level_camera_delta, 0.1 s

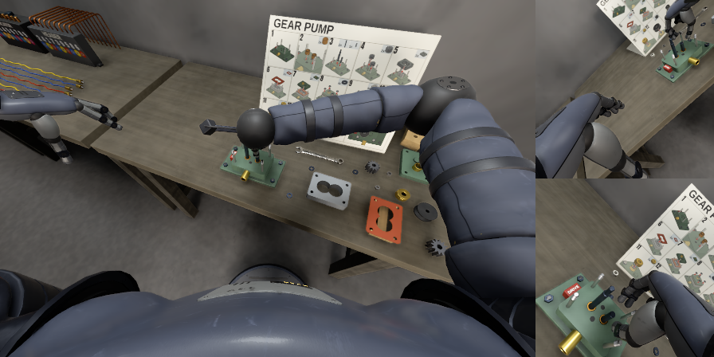R -30 432 375, -2 100 7, 9 -7 99, 30, tips 15 25 124, 23 69 126, 7 69 125, -10 40 66, -22 39 60. L -391 312 290, 0 100 0, -52 0 -86, 96, tips 15 12 123, 21 -106 124, 4 -106 125, -13 -107 122, -28 -104 102. Base. Head 1 58. Camera 1405, 0 85 52, 100 0 0

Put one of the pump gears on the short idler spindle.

R511471496499487500525t500487500i500512500m500513500r500500500l500500500 L500500500 B500500500
